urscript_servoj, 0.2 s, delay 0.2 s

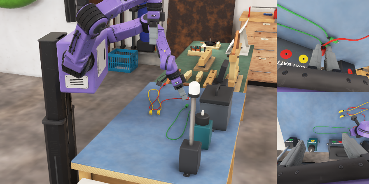R joints 155 37 63 98 96 126 -171, 396 -151 1278, 0 0 -100, 0 100 0, 94. L joints 110 23 57 104 -86 -72 113, 545 75 925, 43 6 -90, -12 99 1, 13. Torso joints 765. Base. Camera 496 -1659 1610, -10 93 -36, 99 11 0
servoj([2.7058, 0.6424, 1.0996, 1.7022, 1.6721, 2.2064, -2.9932]) # right
rq_move(0) # right
servoj([1.9230, 0.4082, 0.9946, 1.8174, -1.4987, -1.2566, 1.9733]) # left
rq_move(218) # left
set_torso([0.765])
set_base([0.000, 0.000, 0.0000])

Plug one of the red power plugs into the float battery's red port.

servoj([1.7690, 0.2043, 1.1144, 1.5072, -1.4897, -1.1340, 1.5216]) # left
rq_move(255) # left
